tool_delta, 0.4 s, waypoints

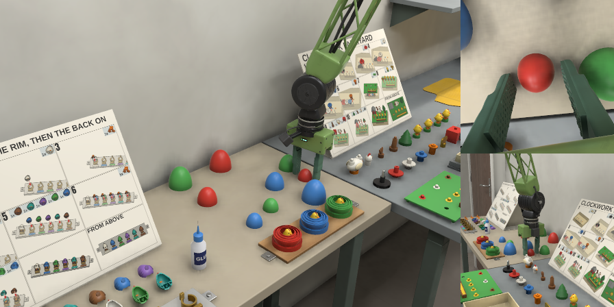R 205 693 1196, 0 100 0, -76 0 65, 50. Base. Camera 699, 1 47 88, 100 -1 0

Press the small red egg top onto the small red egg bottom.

R500500500500500500460 B500500500
